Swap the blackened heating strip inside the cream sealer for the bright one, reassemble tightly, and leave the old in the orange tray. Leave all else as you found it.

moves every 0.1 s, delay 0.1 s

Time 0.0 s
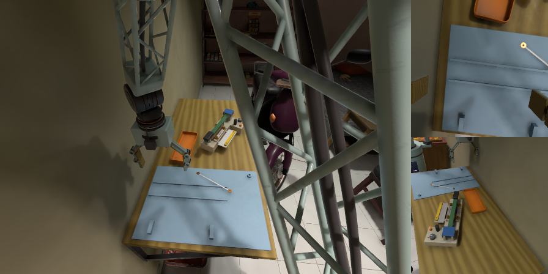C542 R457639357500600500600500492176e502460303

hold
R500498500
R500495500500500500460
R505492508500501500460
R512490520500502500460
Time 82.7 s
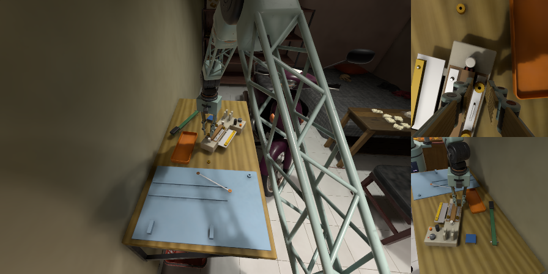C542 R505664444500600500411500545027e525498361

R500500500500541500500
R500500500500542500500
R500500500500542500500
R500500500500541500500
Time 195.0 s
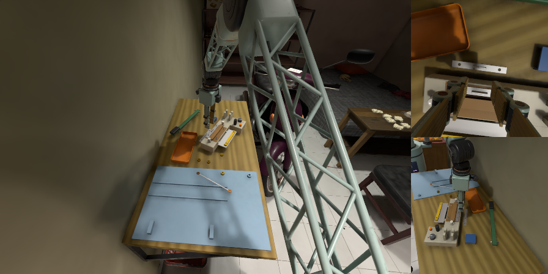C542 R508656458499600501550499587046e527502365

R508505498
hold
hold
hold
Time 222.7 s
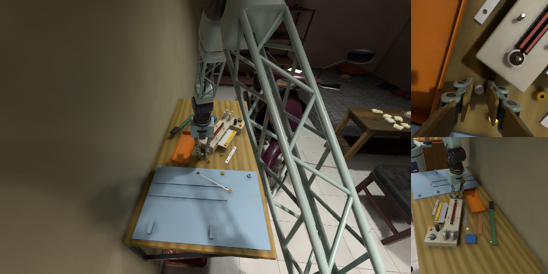C542 R496682415500600500600500501028e516496357

R502467503500506500500
R505459508500513500500
R510456517500517500500
R514460524499518500500
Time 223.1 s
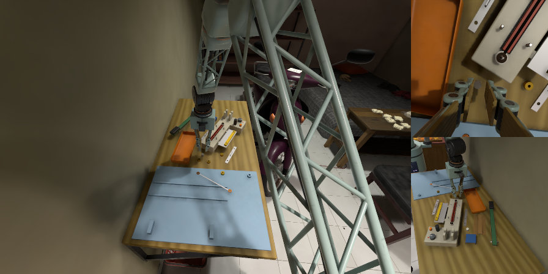C542 R498667417500600501599500488023e519488351

R517470529499519500500
R517479530500519499500
R514492523500518499500
R508503514500515500500
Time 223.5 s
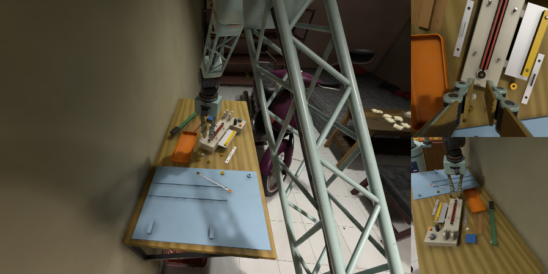C542 R505655429500600500592500461023e525485349

R503505506501509500500
hold
R500500500
hold
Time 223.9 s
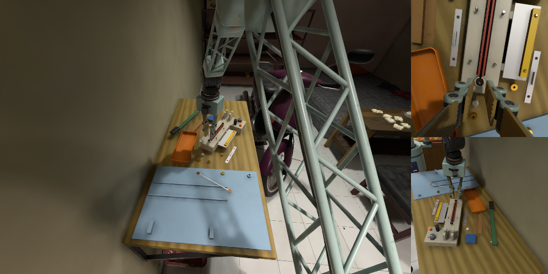C542 R506656431500600500587500451023e526487352

R500501500
R500507500
R501514501
R501520501
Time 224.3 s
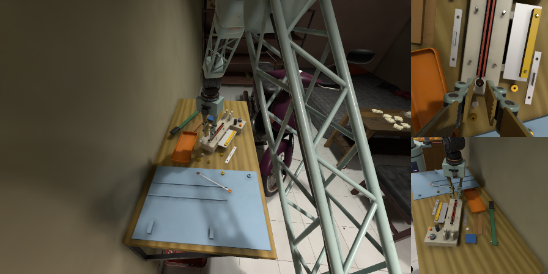C542 R506658431500600501587500451023e526487352

R500520500
R499514500500500500500
R500507500
R500502500
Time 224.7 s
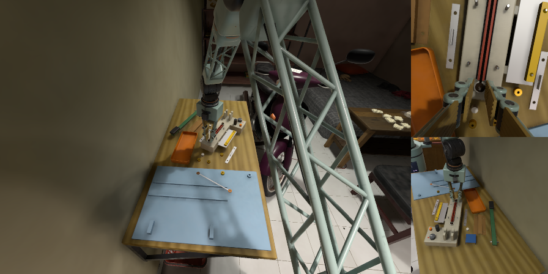C542 R506665431500600500587500451023e525491356

R500501500
R500502500
R500502500500500500477
R500502500
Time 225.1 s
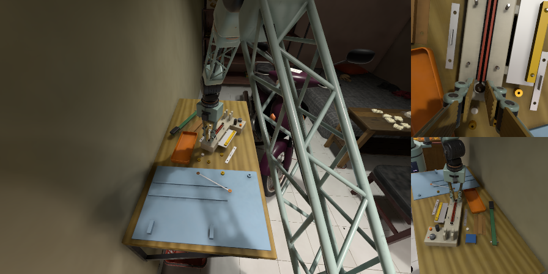C542 R506666432500600500587500451023e525492356

R500501500
hold
hold
hold
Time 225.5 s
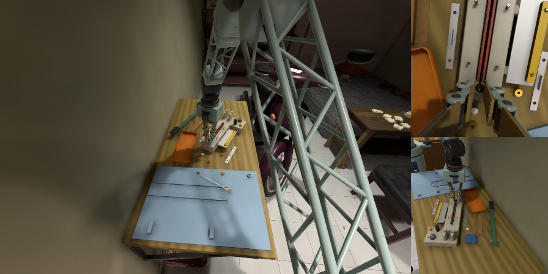C542 R506666432500600500587500451017e525492356

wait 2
R500500500499500500500
R500498500498500501500
R500495501497500502500
R501493501497500502500
R500493501497500502500
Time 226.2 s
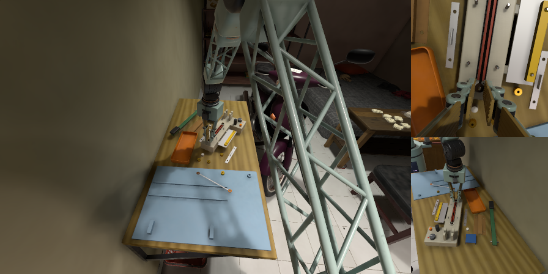C542 R506665432499600498587500451017e526492357

R500493501497500502500
R499496501497501501500
R498498502499502501500
R498500502500502500500
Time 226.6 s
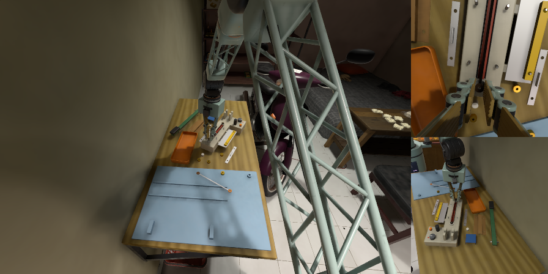C542 R506662432496600493587500451017e527493358

R498501501
R498502500501501500500
R499502500501501499510
R500501500501500500506
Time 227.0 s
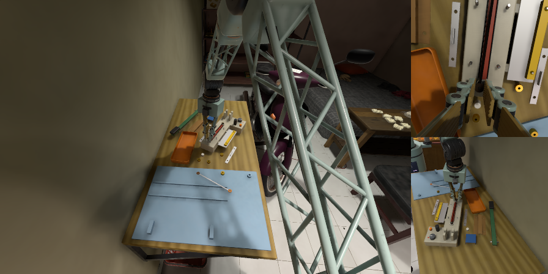C542 R505662433496600493586500449017e527493358

hold
hold
hold
hold
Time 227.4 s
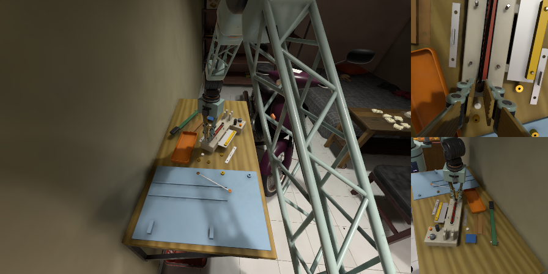C542 R505662433496600494586500449017e527493358

R501501501
R504500506
R508500514
R515501524
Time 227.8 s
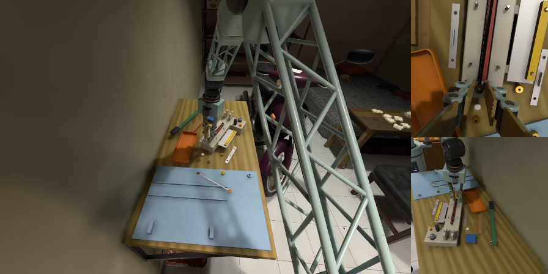C542 R506663434496600494586500449023e527493358

R520504533500500500491
R522506535
R519505532
R515504524
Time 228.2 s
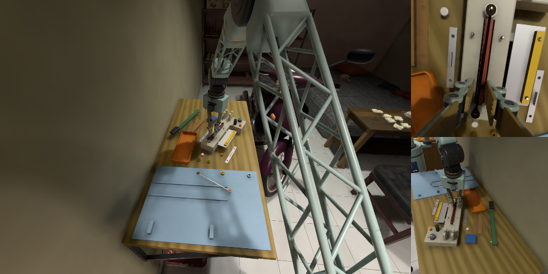C542 R513664446496600493586500449018e532500365

R509504516
R504502507
hold
R500500500501500499486
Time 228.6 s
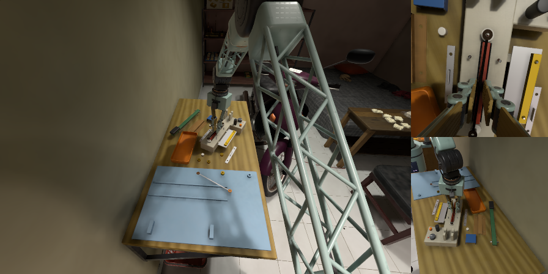C542 R518665453496600493586500449014e535505369

hold
hold
hold
hold
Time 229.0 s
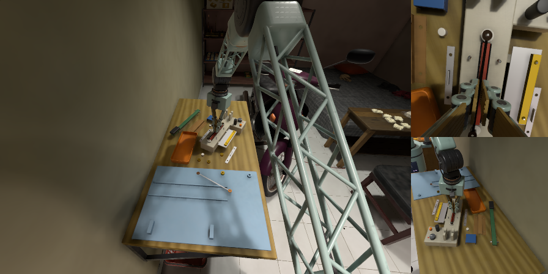C542 R518665453497600494586500449004e534505369

hold
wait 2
R500496500
R500491500
R500488500
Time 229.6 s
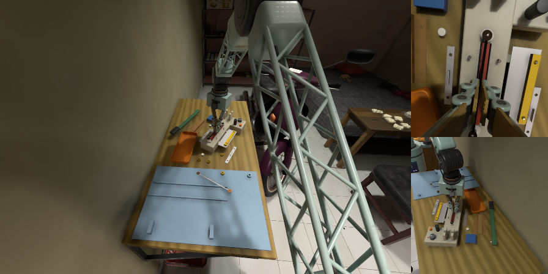C542 R518665453497600494586500449004e534505369

R498488499500499500500
R489488495500497500500
R478488489501494500500
R464492483501492499500
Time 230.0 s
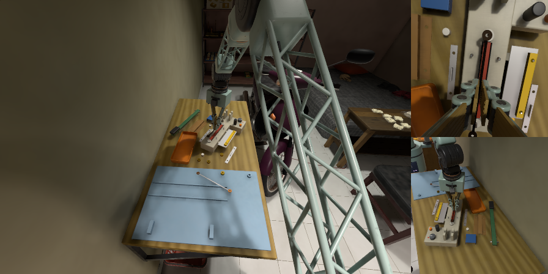C542 R516660453497600494587500450004e534501366

R453497478501492499500
R448503476501492499500
R448506476501491500500
R449509476501491501500
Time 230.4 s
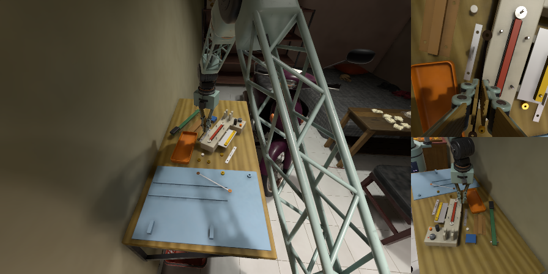C542 R498658444499600497592500461004e522497360

R450511477501491501500
R452514478501491500500
R457516480501491500500
R471517486501492501500
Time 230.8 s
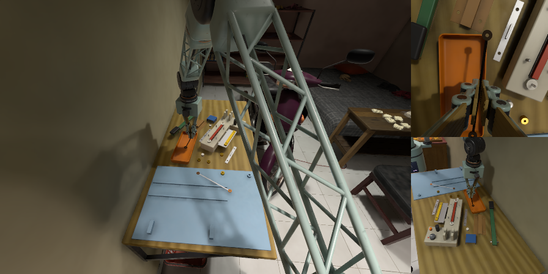C542 R477663434500600499597499474004e508497355

R485514493501493501500
R495508498
hold
hold
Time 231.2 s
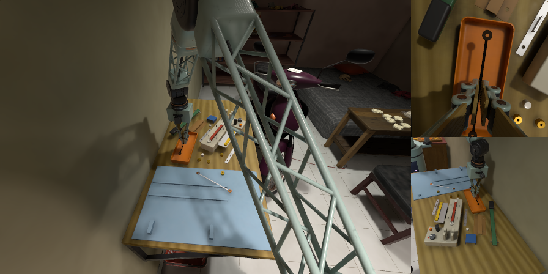C542 R468669430501600500599499483004e502499355

hold
R500508500
R500516501
R500524501
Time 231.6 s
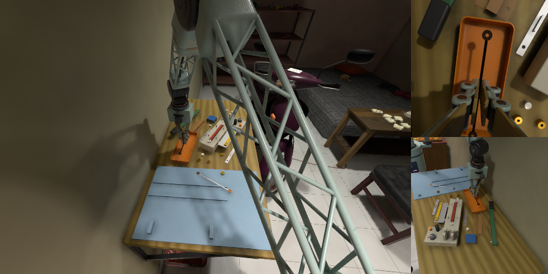C542 R468669430500600500599500483004e502500355

R500525500
R500520500
R500511500
R500504500
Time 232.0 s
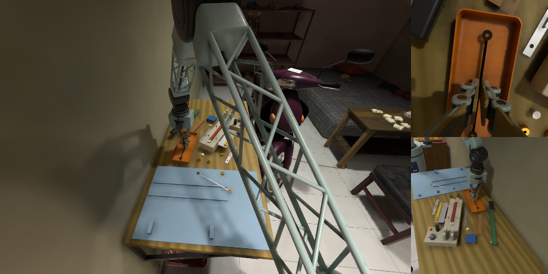C542 R468679430500600500599500483004e500506359

R500503500
R500502500
R500502499500500500510
R500502500500500500506
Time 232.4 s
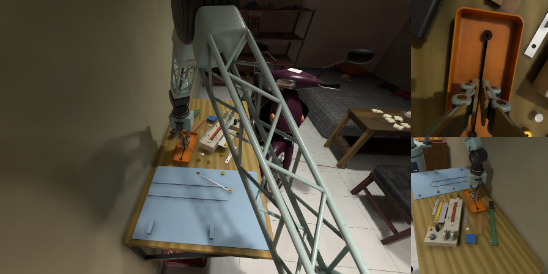C542 R468681430500600500599500483004e500507360

R500501500
hold
hold
hold
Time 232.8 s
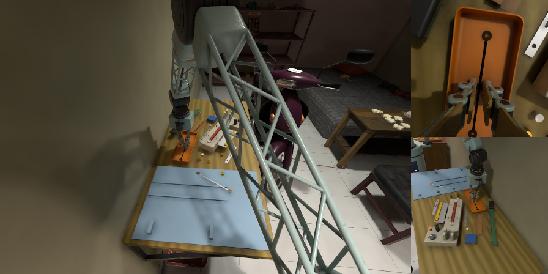C542 R468681430500600500599500483012e500507360

R500497500
R500492499500499500522
R503480496500494500500
R507468491500489500500
R516461481500487500500
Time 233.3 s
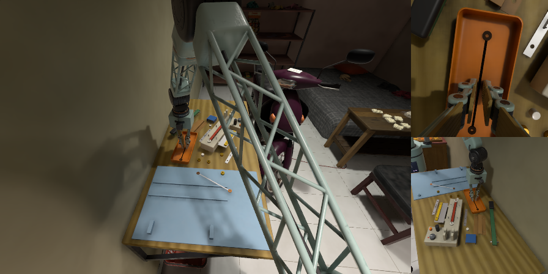C542 R469677429500600500599500487015e501504358

R523463472499486500500
R529470464499485500500
R532476461499484499500
R534482458499484499500
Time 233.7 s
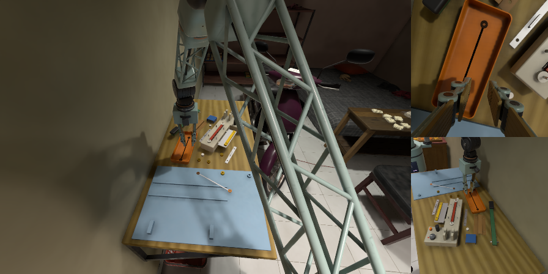C542 R477662419499600501600501508034e508488347

R534486458498483499500
R535489457498483499500
R535492456498483498500
R536494455498483498500
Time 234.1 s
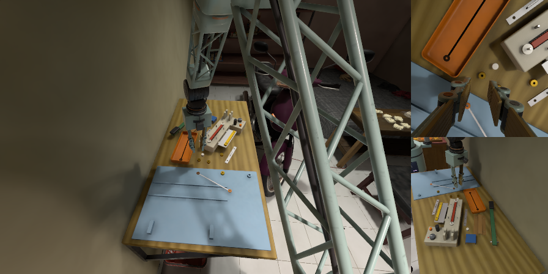C542 R492656401499600502595501532034e518474335

R536496456497482498500
R536498456497483499500
R536500457498483499500
R536502455498483498500
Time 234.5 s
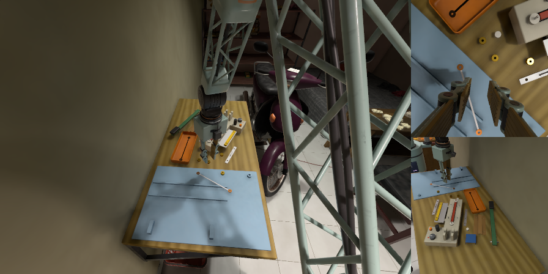C542 R507654382499600502583500555034e526466326

R535504456498484498500
R533508459498485498500
R531510463498486499500
R521511474498486499500
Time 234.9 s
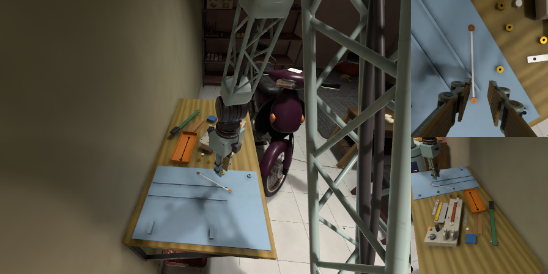C542 R522655364499600502567499574034e534461320

R512510485498488498500
R504507494498493498500
hold
hold
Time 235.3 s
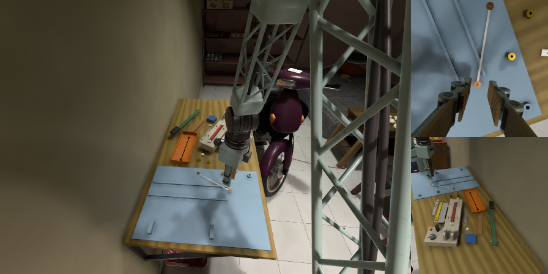C542 R529659356499600501554500584034e536461322

R500500500
R501501499500500500491
R504507496
R507516493500502500500
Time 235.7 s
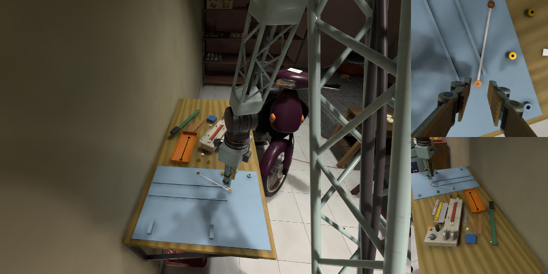C542 R529659356500600500554500584034e536462322

R506529494
R503536497500502500500
R501531499
R501520499
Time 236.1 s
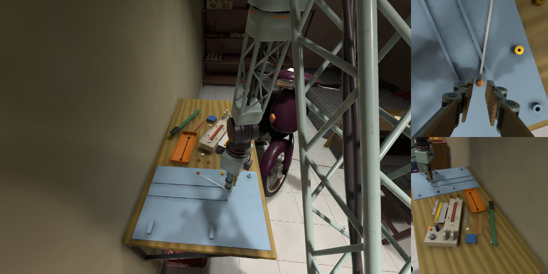C542 R531670354500600500556500583025e535469333

R500509499
R500505500
R500502500
R500502500
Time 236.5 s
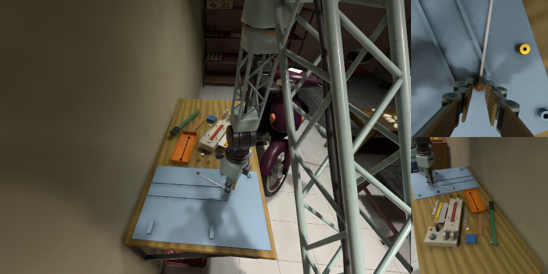C542 R531676353500600500556500583025e534474340

R500503500
hold
R500501500
hold
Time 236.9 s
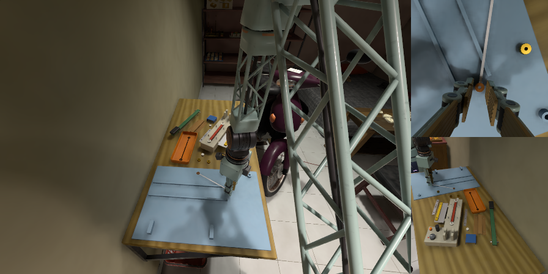C542 R531677353500600500556500583025e534475341

R500500500500500500475
hold
hold
hold
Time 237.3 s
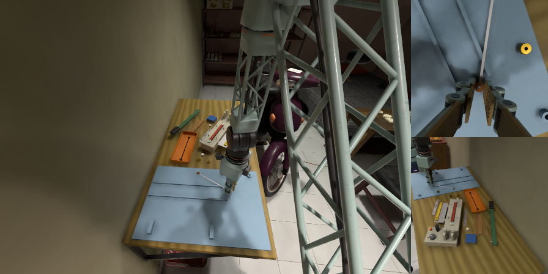C542 R531677353500600500556500583018e534475341

hold
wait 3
R500495500
R499487502500502500500
R497475510501509500500
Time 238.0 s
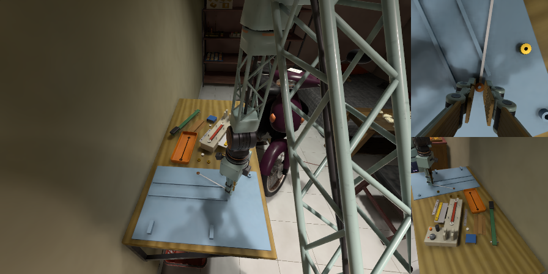C542 R531676353500600500556500583017e534474340

R493466521501517499500
R489466535500522499500
R485471547500524500500
R483478555501525500500
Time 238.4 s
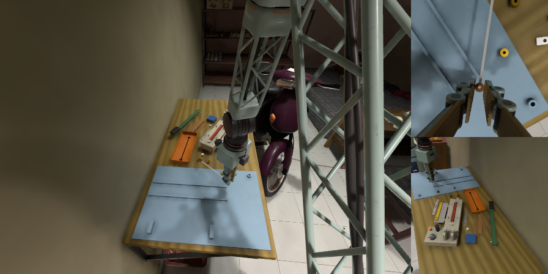C542 R528664362501600501573499568017e535466329

R482482556502526500500
R482487558503527500500
R482490558504527501500
R481493558504527501500
